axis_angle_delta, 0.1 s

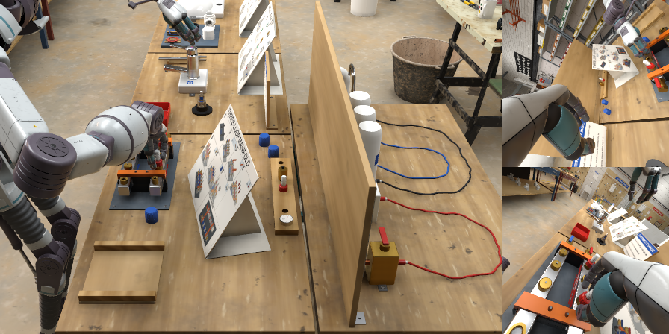R 456 -73 105, 0 0 -100, 15 99 0, 36, tips 22 30 153, 30 87 154, 5 86 154. L 546 366 341, 45 13 -88, -54 83 -15, 36, tips 21 -30 153, 30 -86 154, 6 -86 154. Base. Camera 732 -1712 1185, 2 83 -56, 100 -2 1

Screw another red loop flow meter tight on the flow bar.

right position: 0.1 -0.1 0.0; rotation: 0.02 0.04 1.00 16.5; gripper: 3.6; thumb: 0.0 0.0 0.1; index: 0.0 0.0 0.0; middle: 0.0 0.0 0.0
left position: 0.0 0.0 0.0; rotation: -0.92 0.19 -0.35 0.1; gripper: 3.6; thumb: 0.0 0.0 0.0; index: 0.0 -0.1 0.0; middle: 0.0 -0.1 0.0
base: 0.0 0.0 0.0
